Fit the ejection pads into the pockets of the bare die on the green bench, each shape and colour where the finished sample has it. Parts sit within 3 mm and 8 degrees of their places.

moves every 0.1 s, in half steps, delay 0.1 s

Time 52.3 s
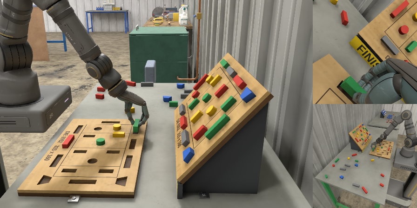C520 R484598473501600500600499495010t513528604i518551605m504551605e411488466

hold
hold
hold
hold
Rt502514495i499490496
hold
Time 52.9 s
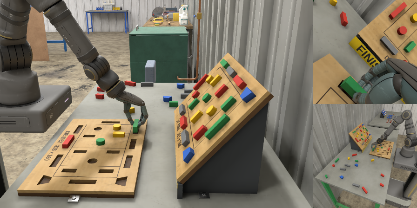C520 R483598473503600500600497496010t513528604i518551605m504551605e411488464

hold
R502500502
hold
hold
hold
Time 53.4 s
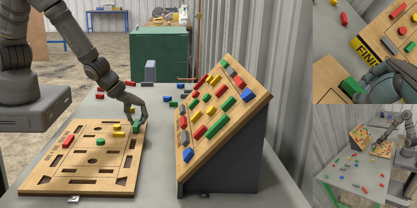C520 R484598473503600500600497496010t513528604i518551605m504551605e411488465

hold
R500502498500498500500
R500504498
R500510498
R500512500
R500516500
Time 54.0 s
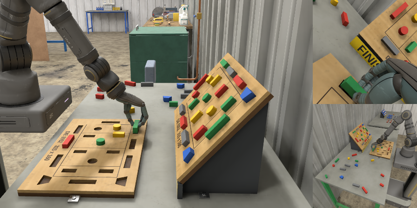C520 R484599473503600500600497496010t513528604i518551605m504551605e412489463

R500518500
R500520500
R500518500
R500514498500498502500
hold
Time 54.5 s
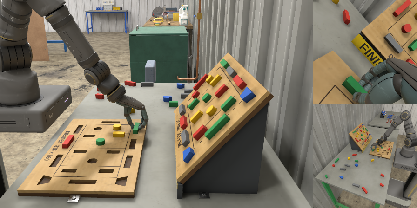C520 R484602473504600500600496497010t514528604i518551605m504551604e413491462

hold
hold
R498512500500500500500t502517494i499488496m500495498
R498514500500498498500t503527488i499482492m500491496
R498516498500496496500t504529486i499480491
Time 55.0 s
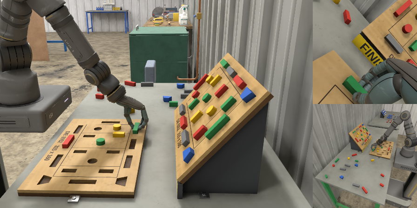C520 R484602473504600500600496498009t514528604i517550605m503550604e413491461

R500516498
Rt503529485
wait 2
R502508500t501515494i499490496m500495498
R502502500t500500501i500499500m500499500
Rt500499500i500501500m500501500
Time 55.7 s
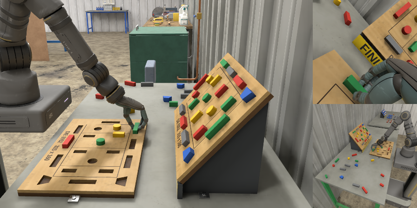C520 R484602473506600500600494499009t514528603i519550605m503550604e413492460

R500502498t500499500i500502500m500502500
Rt500500499i500502500m500503500
Rt500499500i500502500m500503500
Rt499491500i500509500m500509500
R502498500t499487500i500510500m500509501
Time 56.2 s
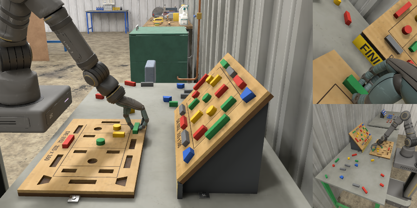C520 R484602473505600500600495499015t514526604i519553605m503553604e412492460

R502496500t498486500i499508500m500508501
R500490500t498488500
R500476504t499497500
R498460512500498500500t500502500
R497452544500490500500
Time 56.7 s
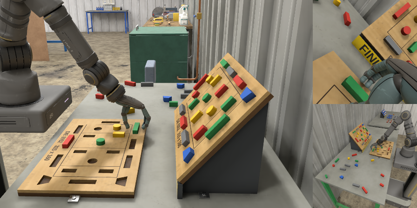C520 R484600473505600500600495499040t512511604i518563605m503563605e412490461

R494452580500480500500
R493466614500474502500t500502500
R491480632500470502500
R491492642500470502500
R491498644500468502500
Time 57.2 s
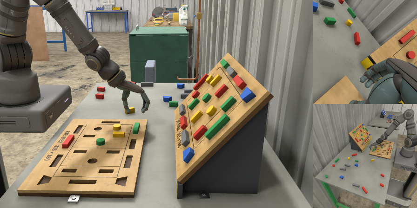C520 R482592493504600500599496514036t513515604i518563605m503563605e409484474

R493498644500470502500
R495500644500470502500
R495500644500470502500
R494500646500470500500
R494498646500470500500e522512566
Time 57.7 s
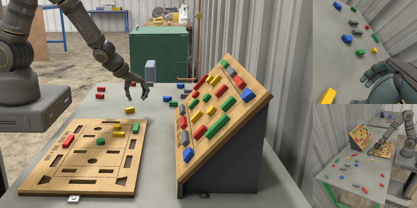C520 R481592523503600501593497536036t513515604i518563605m503563605e414485488

R492498646500470500500
R491498644500470502500
R489500644500470502500
R488500646500472502500
R484498646500472500500
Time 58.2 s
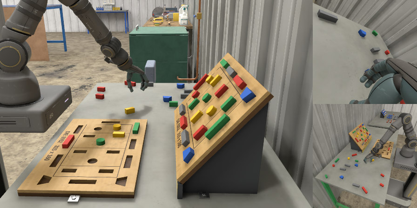C520 R480592551502600501585498553035t513515604i518563605m503563605e416488502

R482494648500472500500
R478494647500472500500
R475494645500472500500
R471496643500472500500
R467498641500474500500e470562579
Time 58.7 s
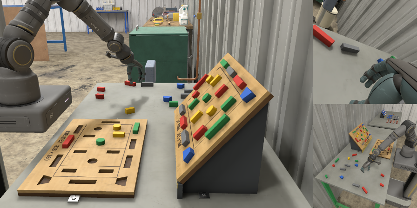C520 R476592585500600500571499570035t513515604i518563605m503563605e408498530

R465502639500474500500
R461508633500480500500
R461516621500486500500
R468526591
R477534559
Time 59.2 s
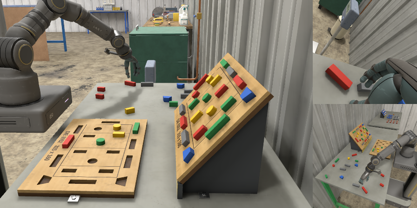C520 R468594613500600499560501580035t513515604i518563605m503563605e403513544

R489526528
R496514510
hold
hold
hold
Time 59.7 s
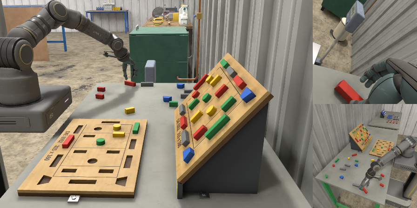C520 R466598619500600500559500581035t513515604i518563605m503563605e403517546

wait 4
R502510498t500504500i500496500m500495500
R500522498502498500500
R500528498i500496500
R502528498t500503500i500496500m500495500
R500520498i500496500
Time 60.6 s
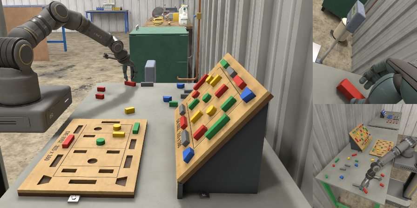C520 R466601619500600501559499581028t513518604i518559605m503559605e404518546

R500512498t500503500i500496500m500495500
R500504498i500496500m500495500
Rt500503500i500496500m500495500
Rt500503500i500496500m500495500
R502496498i500496500m500495500
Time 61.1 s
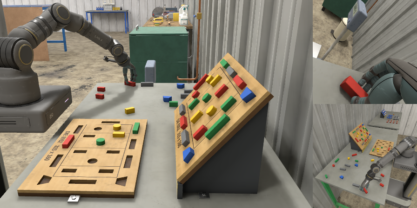C520 R466604619500600501559499581017t513522604i518553605m503551605e405519546

R502480498t500503500i500496500m500495500
R502458492t500499500i500496500m501500500
R499434468500496502500i500495500
R499424440500492502500t500506499i500498499m500497499e493420458
R498434404500486500500t501513497i500495498m500494498e504404434
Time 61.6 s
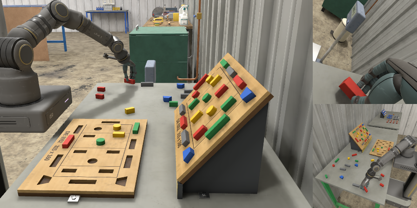C520 R466596616500600501558500582014t513521604i518548606m504549605e404511542

R495458378500484500500t502518495i499493496m500493497
R495480360498482500500i499492496
R492490354498482500500t501516495i499491496m500493497
R492496352498480500500
R492498352500480500500i500491497e522448403
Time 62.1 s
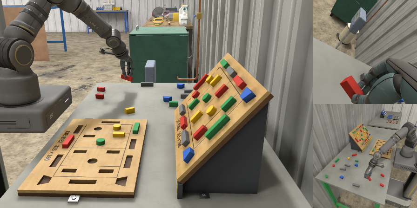C520 R465589590500600501548499588010t513525604i517548604m503547605e410493522

R492500352500480502500
R492500352500482502500
R492500352500482502500
R494500352500482500500
R494502352498482500500
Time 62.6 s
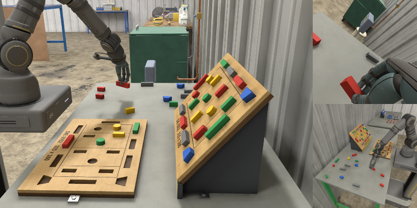C520 R463589560500600501536499593010t513525604i518548605m503547605e410485505

R494502352498482500500
R494502352498482502500
R494500350500482502500
R494500350500482502500
R492500350500482502500
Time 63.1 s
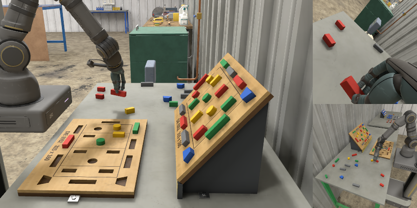C520 R462589529500600500523499597010t513525604i518548605m503547605e409483496

R492502352498482502500t499515495
R494506352498482502500
R495516358498482500500e540518479
R495528368498484500500
R496540404500486500500
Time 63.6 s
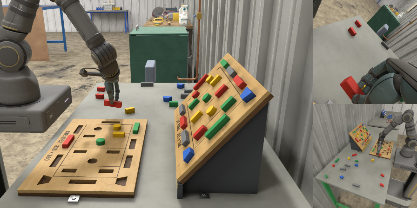C520 R460591499500600500510500599010t513525604i518548605m503547605e414485490

R499546440500490502500
R499534472
hold
R500506498
hold
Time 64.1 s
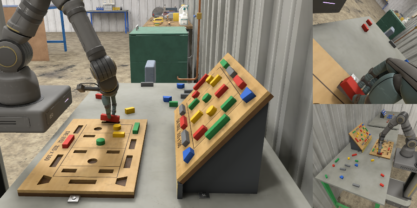C520 R460597489499600501505500600010t513525604i518548605m503547605e421489488

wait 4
R500500500
hold
hold
R498498502502492492500
R498498502506486484500
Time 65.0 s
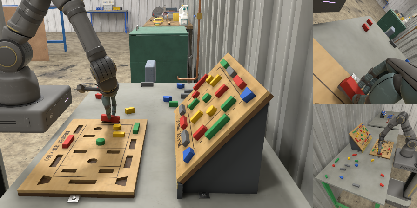C520 R460598489500600500504500600010t513525604i518548605m503547605e421489488

R498496502506484482500
R498496502506488486500
hold
hold
hold
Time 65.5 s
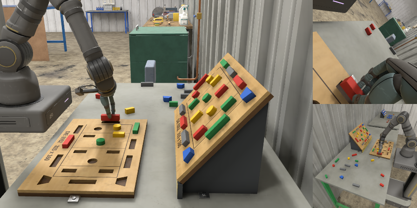C520 R460597490509600504496496600010t513525604i518548605m503547605e420488487

hold
R500504498
R500510496502498500500m501492496
R502514496
R502516498
R502518500
R500520500
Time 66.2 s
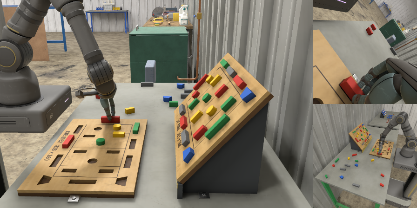C520 R460599490509599505495495600010t513525604i518548605m503547605e423490486

R500518500
R502518498
R502516498
hold
hold
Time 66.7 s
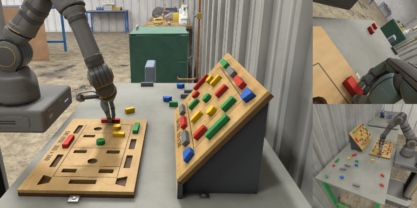C520 R460601490509599505495495600009t512525604i517548605m503546605e424491486

hold
R502504498t500508498i500496499m501497499
R502500498t500500501i500500501m500499500
Rt500499500i500501500m500501500
R500500498t500499500i500501500m500501500
R500498498t500499499i500502499m500502499
R500490500t500498500i500503500m500503500
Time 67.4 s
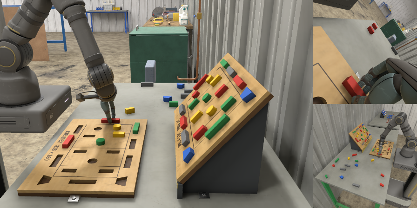C520 R460601490509599505495495600014t512522604i518550605m503548605e424491486

R500478504500502500500t500491500i500511500m500514500
R496464512t500490500i500513500m500515500
R489456542500508502500t500494500i500510500m500511500
R482458574498514502500t500499500m501504500
R477470607498518504500
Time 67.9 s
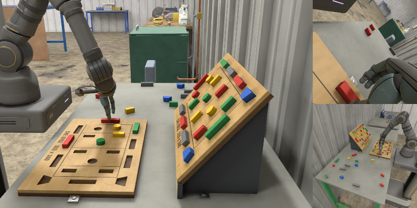C520 R459596492509599505496496600036t512514604i518562605m503563605e419488487

R473484623498522504500
R473492631500522506500
R473496633500522506500
R473498633500522506500
R471500633500522504500
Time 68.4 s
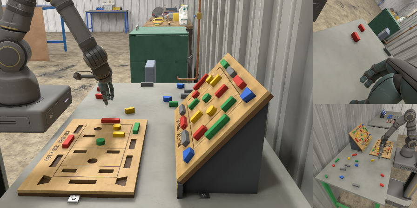C520 R454593517507600502512497599036t512515604i518563605m504563605e407482492

R469500633500522504500
R465500631500522504500
R459498629500522506500
R453500625500522506500
R447506619500522504500
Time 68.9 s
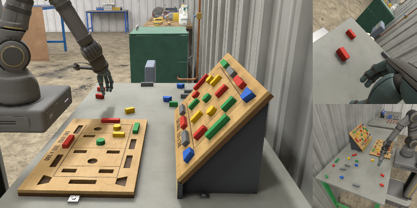C520 R446593548503600500529499596036t512515604i518563605m504563605e403481500

R445512605500520504500
R452522577500516504500
R465528549502512504500e491514552
R483522524502508502500
hold
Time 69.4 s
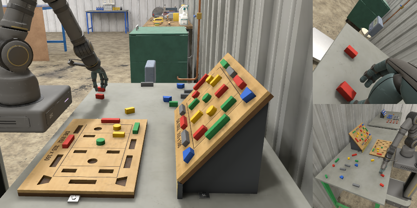C520 R436597566500600500540501591036t512515604i518563605m504563605e402484510

hold
hold
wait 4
R502500496
hold
hold
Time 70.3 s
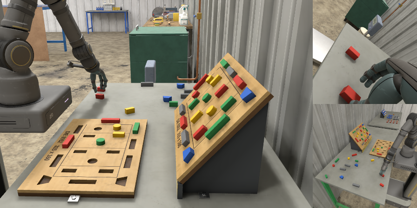C520 R436598567500600500542500591036t512515604i518563605m504563605e401484510

hold
R502510498t500503500i500498500m500498500
R502522500t500505500i500495500m500495500
R500528500
R500528500t500504500i500496500m500495500
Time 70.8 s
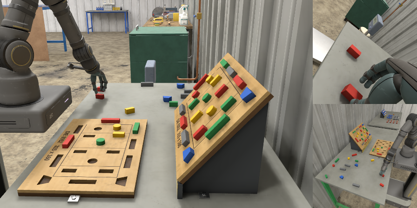C520 R436601567500600500542500591028t513519604i518560605m504560605e402485513

R500520498t500503500i500496500m500495500
R502512498t500503500i500496500m500495500
R502506498t500503500i500496500m500495500
Rt500503500i500496500m500495500
Rt500503500i500496500m500495500
